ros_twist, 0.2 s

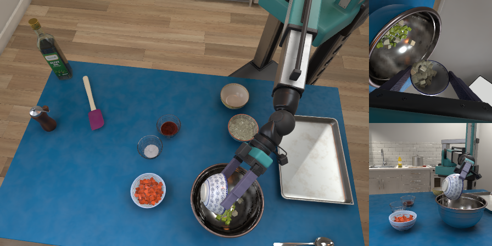R 889 437 1054, 93 14 -35, 24 52 82, 113. Camera 1079 508 1826, -29 -36 -89, -79 62 0

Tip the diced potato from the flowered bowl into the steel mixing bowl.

twist: {linear: {x: -0.017, y: 0.013, z: -0.003}, angular: {x: -0.56, y: -0.39, z: -0.19}}
gripper: {position: 0.103}
